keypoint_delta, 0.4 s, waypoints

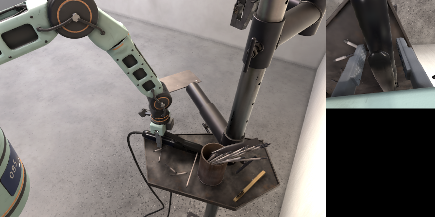R 5 806 654, 6 100 1, 34 -3 94, 47. Camera 818, 1 70 72, 100 -1 0

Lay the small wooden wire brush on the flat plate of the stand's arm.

R500467494500501504502499503
